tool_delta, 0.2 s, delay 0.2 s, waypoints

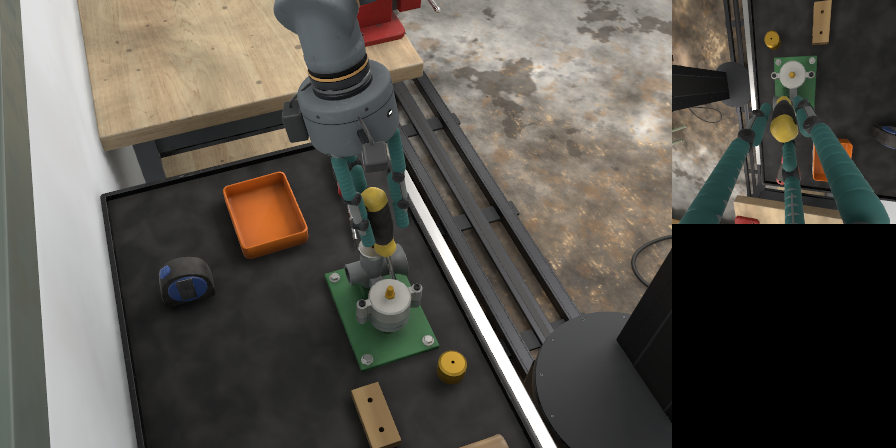R 38 654 527, 21 97 -15, -52 -2 -86, 41. Base. Camera 1775, -2 78 62, 100 2 0

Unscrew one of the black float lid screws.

R500500500501500500460 B500501500
